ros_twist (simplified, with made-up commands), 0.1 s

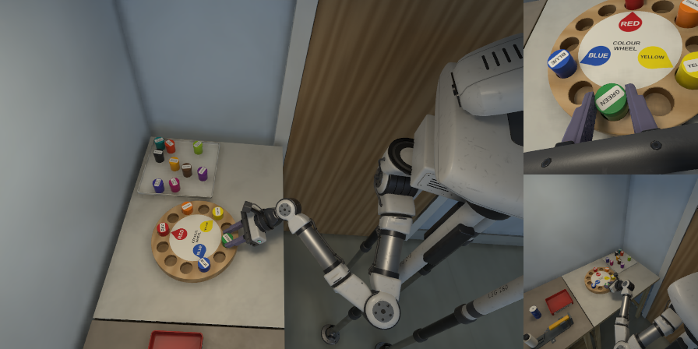R 665 248 62, 69 41 -59, 50 -86 -2, 35. Base. Camera 483 683 1029, 14 -59 -80, -94 -33 8

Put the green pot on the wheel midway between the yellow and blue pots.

twist: {linear: {x: 0.001, y: 0.001, z: -0.004}, angular: {x: -0.01, y: 0.08, z: 0.00}}
gripper: {position: 0.050}
cmd_vel: {linear: {x: 0.000, y: 0.000}, angular: {z: 0.00}}
